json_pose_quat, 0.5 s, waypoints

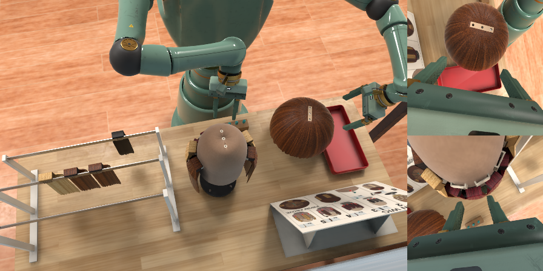R 434 -57 291, 45 -15 -88, -31 -95 1, 48. L 479 365 235, -19 -46 -87, -93 38 0, 110. Base. Camera 920 -231 1205, -42 9 -90, 20 98 0
{"right": {"position": [0.434, -0.057, 0.291], "rotation": [0.042, 0.959, -0.149, 0.239], "gripper": 0.048}, "left": {"position": [0.479, 0.365, 0.235], "rotation": [0.213, 0.538, -0.803, 0.146], "gripper": 0.110}, "base": [0.000, 0.000, 0.000]}

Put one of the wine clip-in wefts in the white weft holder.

{"right": {"position": [0.456, -0.063, 0.247], "rotation": [0.039, 0.959, -0.149, 0.240]}, "left": {"position": [0.479, 0.364, 0.235]}}
